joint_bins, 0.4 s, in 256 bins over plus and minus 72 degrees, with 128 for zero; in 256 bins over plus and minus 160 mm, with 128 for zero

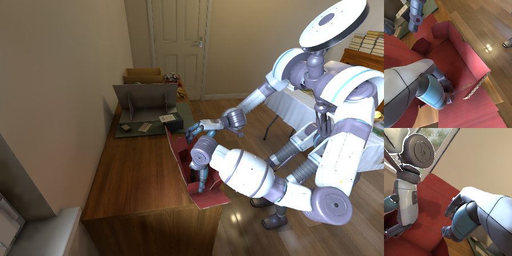R joints 61 17 -50 121 -23 -76 51, 737 55 160, 65 4 -76, 76 4 65, 29, tips 21 33 153, 30 82 155, 6 82 154. L joints 78 38 -45 93 66 -92 -46, 743 219 25, 3 38 -93, -11 92 37, 0, tips 24 -46 152, 33 -66 154, 6 -66 151. Torso joints 401. Base. Camera 926 737 726, -21 -80 -56, -97 23 4

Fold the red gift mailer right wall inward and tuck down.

129 127 134 129 143 120 123 87 128 122 128 128 135 128 128 134 128 129 127 128 124 131 125 126 0 128 128 128 128 128 128 128 128 128 128 128 128 128
